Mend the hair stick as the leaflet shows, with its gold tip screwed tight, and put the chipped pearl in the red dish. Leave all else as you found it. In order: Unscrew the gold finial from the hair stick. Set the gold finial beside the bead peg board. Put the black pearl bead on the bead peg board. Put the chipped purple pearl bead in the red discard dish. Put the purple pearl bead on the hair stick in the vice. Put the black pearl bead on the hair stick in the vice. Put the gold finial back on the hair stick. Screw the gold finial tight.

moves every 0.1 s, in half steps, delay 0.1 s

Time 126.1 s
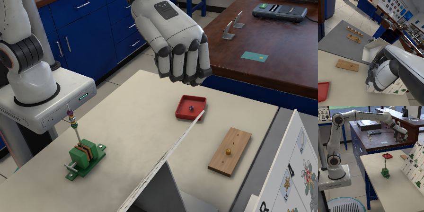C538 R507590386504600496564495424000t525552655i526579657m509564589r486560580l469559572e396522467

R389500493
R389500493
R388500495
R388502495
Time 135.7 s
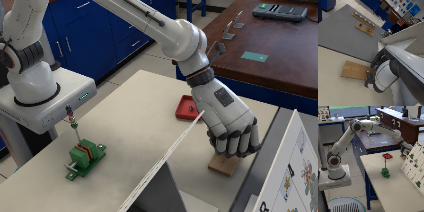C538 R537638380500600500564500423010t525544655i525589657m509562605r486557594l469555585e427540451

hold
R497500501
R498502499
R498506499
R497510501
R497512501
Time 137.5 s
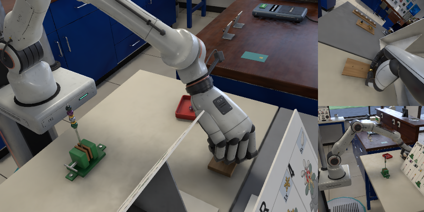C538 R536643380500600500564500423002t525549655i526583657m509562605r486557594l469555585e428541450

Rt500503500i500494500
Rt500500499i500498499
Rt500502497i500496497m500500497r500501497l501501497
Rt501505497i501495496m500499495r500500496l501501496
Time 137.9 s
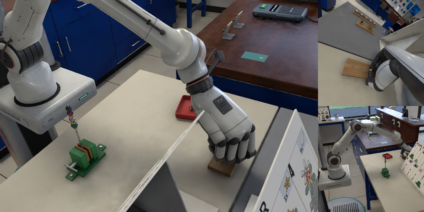C538 R536643380500600500564500423000t524549655i526580657m509562605r486557593l469555585e428541450

Rr500500496
Rt501506498i501495498m500500495r500500496l501501496
Rm500500495r499500496
Rr499500496l501501497
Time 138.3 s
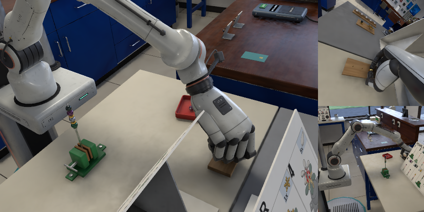C538 R536644380500600500564500423000t525550654i526579656m509561599r486557588l470557579e428542450

Rm500500496r500501496l500501497
Rm500500496r500501496l500501497
hold
Rm500501496r500501497l500501497
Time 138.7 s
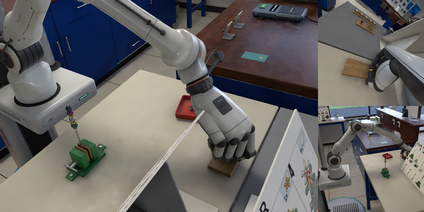C538 R536644380500600500564500423000t525550654i526579656m509561593r486558583l470558575e428541450

R498496499
hold
Rm500502498r499502498
R497498501
hold
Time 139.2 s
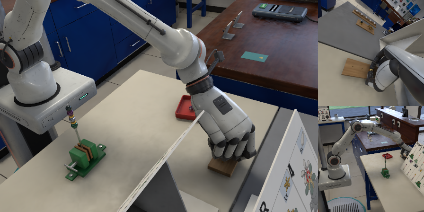C538 R536643380500600500564500423000t525550654i526579656m509563589r486560580l469559573e428541450

R497494501
R498488499
R498482499
R498476499
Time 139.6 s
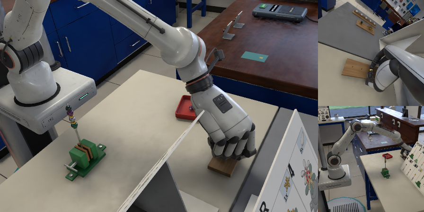C538 R536642380500600500564500423000t525550654i526579656m509564589r486560580l469559573e428541451

R497468501
R495458503
R488448504
R479438508
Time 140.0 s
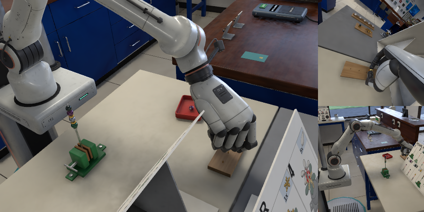C538 R536635380500600500564500423000t525550654i526579656m509564589r486560580l469559573e426539452

R465428512
R449424519
R437424524
R428428527
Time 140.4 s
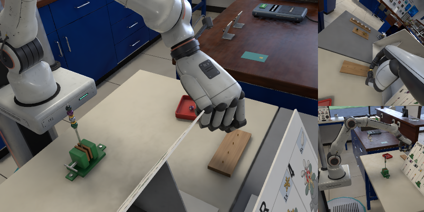C538 R528620383501600499564499423000t525550654i526579656m509564589r486560580l469559573e417532456

R422434527
R416440525
R411444521
R406450516
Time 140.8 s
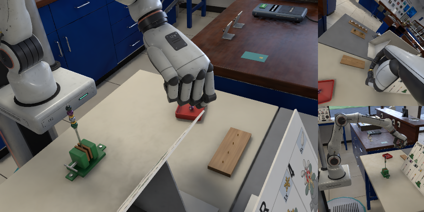C538 R511606389501600499564499423000t525550654i526579656m509564589r486560580l469559573e401524465

R403456508
R399462500
R396468495
R396476489
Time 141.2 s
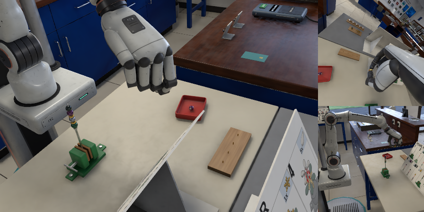C538 R490597391501600499564499423000t525550654i526579656m509564589r486560580l469559573e384520474

R396482485
R395484480
R397486479
R401490480
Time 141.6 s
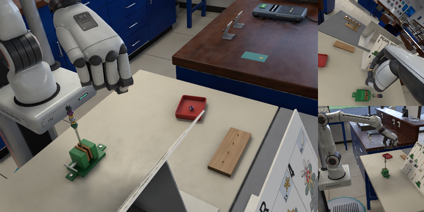C538 R467593387501600499564499423000t525550654i526579656m509564589r486560580l469559573e372520484

R408496480
R418500481
R433506486
R451512490
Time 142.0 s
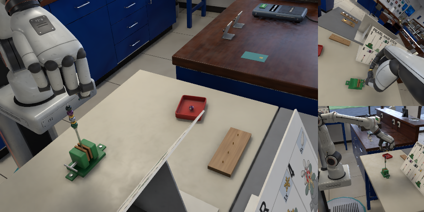C538 R449592384501600500564499423000t525550654i526579656m509564589r486560580l469559573e368521493

R467516491
R483514494
R494510498
hold
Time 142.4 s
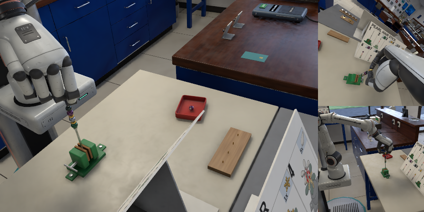C538 R443595383500600500564500423000t525550654i526579656m509564589r486560580l469559573e368521495

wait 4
R500500500
hold
hold
R499500502
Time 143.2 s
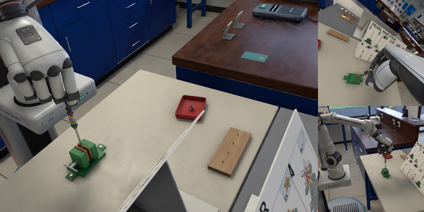C538 R443596383500600500564500423000t525550654i526579656m509564589r486560580l469559573e368521495

R499502502
R500504500
R500504500
R500504500
R500504500
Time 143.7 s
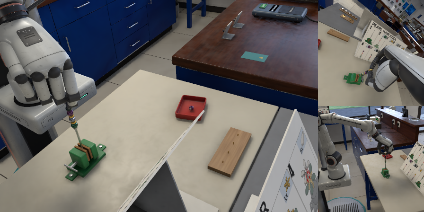C538 R443596383500600500564500423000t525550654i526579656m509564589r486560580l469559573e368521495

R500506500
R500506500
R498504499
R498504499
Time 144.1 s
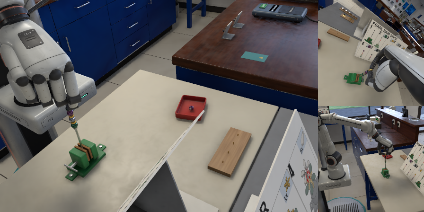C538 R443598383500600500564500423000t525550654i526579656m509564589r486560580l469559573e368521494

R500504500
hold
hold
hold
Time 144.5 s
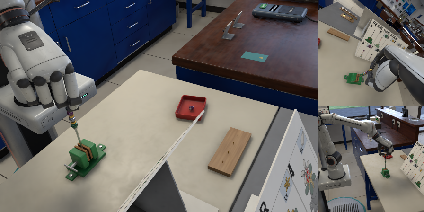C538 R443599383500600500564500423000t525550654i526579656m509564589r486560580l469559573e368521494

R497500501500520500500
R497500501500538500500
R497500503500546500500
R497500503500548500500
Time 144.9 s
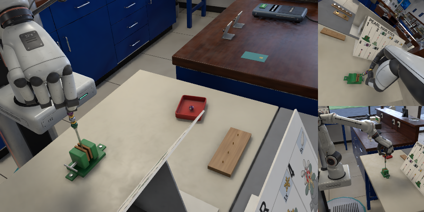C538 R443599383500600500553500415000t525550654i526579656m509564589r486560580l469559573e367521495

R499500502499548502500
R499500502499550502500
R499500502499558502500
R497500503499568502500
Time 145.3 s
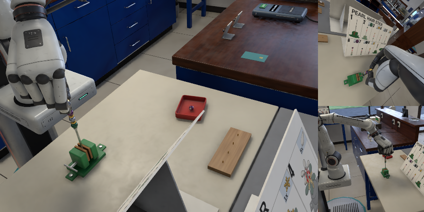C538 R443599383501600501518501402000t525551654i526580657m509564589r486560580l469559573e365521493

R499500504499574504500
R499500502501584504500
R499500502501592503500
R499500502501594503500
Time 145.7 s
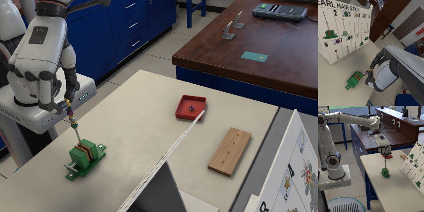C538 R442599384501600500463500407000t525550654i526580656m509564589r486560580l469559573e372520484

R501500503503592503500
R501500503503590503500
R501502503503586503500
R502502501504572501500
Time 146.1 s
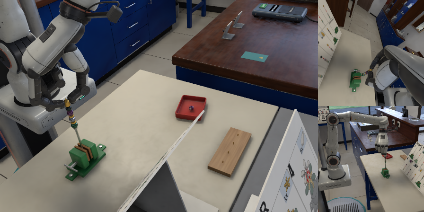C538 R443598384501600498412500453000t524550654i526579657m509564589r486560580l469559573e389521470

R500500500504552501500
R500500500504526501500
hold
hold
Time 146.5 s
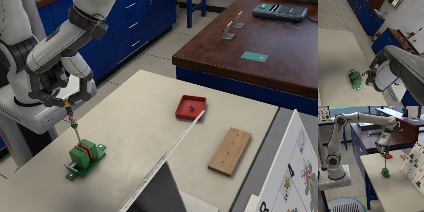C538 R443599384500600499400500491000t524550654i526579657m509564589r486560580l469559573e399524461

Rt501503499i501497498
Rt500501500i500499500
Rt500499500i500501500
Rt500498500i500501500
Rt500498500i500502500
R497500501t500497500i499503500
Rt500497500i499503500
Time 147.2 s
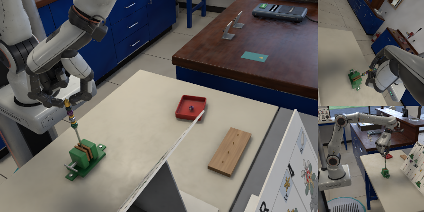C538 R443599384500600500400500491003t524548654i526582657m509564589r486560580l469559573e399524460

Ri499504499m500499505r500498503l501498503
Rt501500501i500503500m500499508r500497509l500499505
Ri500502500m500499508r500498508l501496506
R497498501500490500500m499500509l501498507
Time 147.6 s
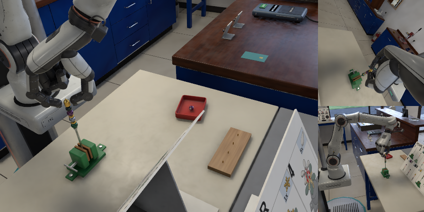C538 R443599384500600500400500491007t524546654i525586656m509563593r486558583l469558576e399524460

R498498499500466500500m499500508r500500503l501499506
R496498501500440500500m500500503r500500503
R496498501501416498500m500500503r500500503l500500503
R496498499499402497500r500500503
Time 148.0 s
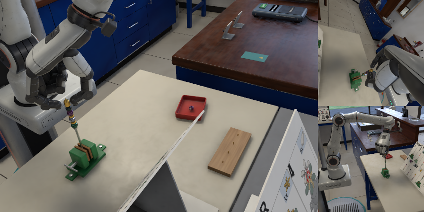C538 R443599384499600501406500467007t524546655i525587657m509562602r486557590l470556583e394522465

R496498499499398497500r500500503
R496498499499396497500m500500502
R498498499499398497500
R498496499497406495500
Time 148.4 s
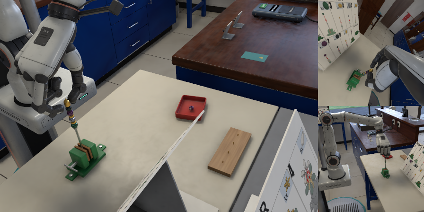C538 R442599383499600502455501411007t524546655i525587657m509562604r486557594l469555585e376519480

R498496499497420495500
R498496499497436495500
R499498497497442495500
R499498497499448496500
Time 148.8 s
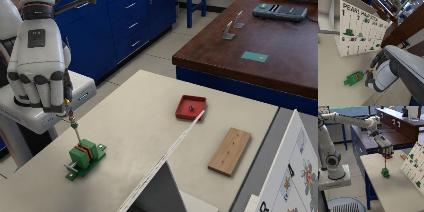C538 R443599383499600501514502401007t524546655i525587657m509562605r486557594l469555585e366521491

R499498497499450497500
R499498497499454497500
R498498499499454497500
R499498497501454496500
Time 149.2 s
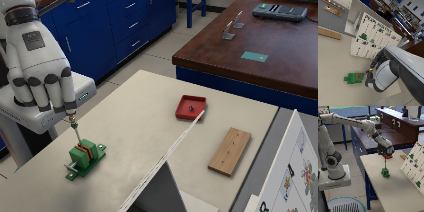C538 R443599383499600500551501414007t524546655i525587657m509562605r486557594l469555585e367521495

R501498498501454496500
R501500498501452498500
R501500498501452498500
R501500498501450496500
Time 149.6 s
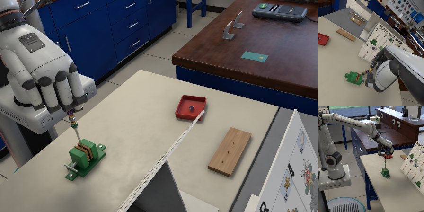C538 R443599383499600500578501437007t524546655i525587657m509562605r486557594l469555585e371520492

R503498499503444499500
R503500499503436499500
R503500499503432499500
R502500501503424499500
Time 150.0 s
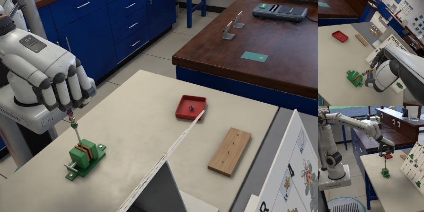C538 R443599383499600499597500475007t524546655i525587657m509562605r486557594l469555585e376519482

R502500501504418499500
R502500501504414501500
R502500501504408501500
R501500503504410501500t500505500i500495500
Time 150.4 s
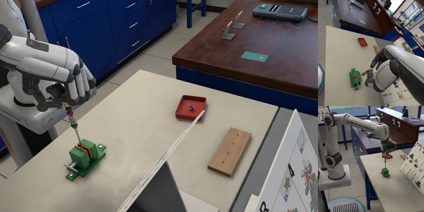C538 R444599383500600498590501543007t524546655i525587657m509562605r486557594l469555585e384522460

R502502501506422502500
R502500501506444502500i501495500
R502500501505472504500t500499500i501494500
R501500503503502503500i500499499
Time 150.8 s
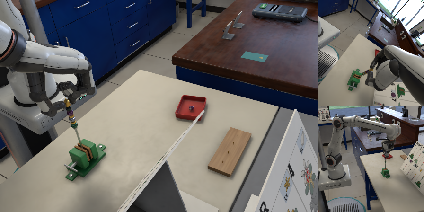C538 R444599383501600498560500580000t525551655i526583657m509562605r486557594l469555585e389525449

R497500501501534503500t500501498i500498498m500500499r500500499l501500499
R496498501502560501500t500505497i500497497m500500495r500500496l501501496
R496498499501578498500t501506497i501495497
R496498499498590499500t501505498m500500495r500500496l501501496
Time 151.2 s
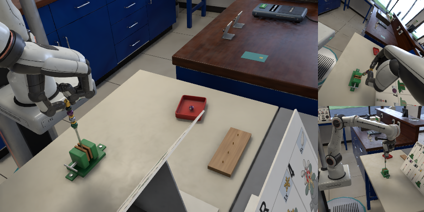C538 R444600383499600500575500566000t524550654i526581656m509562604r486557592l470556583e387524453

R496496501496594499500m500500496r500500496l501501496
R496496501497588497500m500500496r500500496
R496496501497582497500m500500496r500501496l500501497
R496496501494572498500i500495499m500500496r500501496l500501497
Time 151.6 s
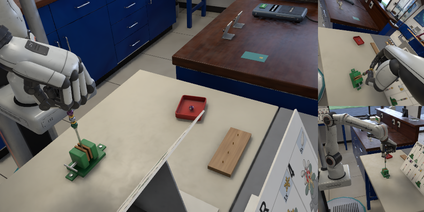C538 R444600382499600502600501505000t525551654i526580655m509562597r486557587l470557578e380520471

R496496501494568500500m500500496r500501496l500501497
R497496501496564499500m500500496r500501496l500501497
R497498501496556499500i501495498m500501496l500501497
R495498503496550501500t500505498r499502498
